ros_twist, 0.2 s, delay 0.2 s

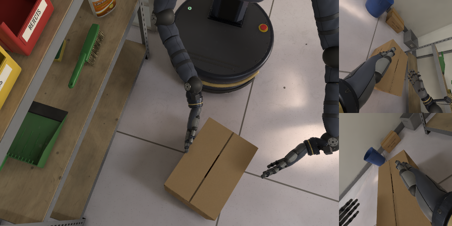R 587 75 373, 39 86 -32, 79 -49 -37, 29, tips 55 104 74, 27 144 97, 5 153 102, -18 144 98, -40 123 85. L 582 299 437, -8 -99 -12, -87 1 49, 28, tips 56 -104 74, 26 -140 101, 4 -153 102, -18 -145 97, -39 -120 88. Camera 908 12 1542, -30 -10 -95, -31 95 0

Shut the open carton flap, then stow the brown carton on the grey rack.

right_twist: {linear: {x: -0.003, y: -0.056, z: 0.002}, angular: {x: 0.26, y: -0.02, z: -0.41}}
right_gripper: {position: 0.029}
right_thumb: {thumb_x: 0.000, thumb_y: 0.000, thumb_z: 0.000}
right_index: {index_x: 0.000, index_y: 0.000, index_z: 0.000}
right_middle: {middle_x: 0.000, middle_y: 0.000, middle_z: 0.000}
right_ring: {ring_x: 0.000, ring_y: 0.000, ring_z: 0.000}
right_little: {little_x: 0.000, little_y: 0.000, little_z: 0.000}
left_twist: {linear: {x: 0.004, y: -0.003, z: 0.014}, angular: {x: 0.01, y: -0.04, z: 0.00}}
left_gripper: {position: 0.028}
left_thumb: {thumb_x: 0.000, thumb_y: 0.000, thumb_z: 0.000}
left_index: {index_x: 0.000, index_y: 0.000, index_z: 0.000}
left_middle: {middle_x: 0.000, middle_y: 0.000, middle_z: 0.000}
left_ring: {ring_x: 0.000, ring_y: 0.000, ring_z: 0.000}
left_little: {little_x: 0.000, little_y: 0.000, little_z: 0.000}
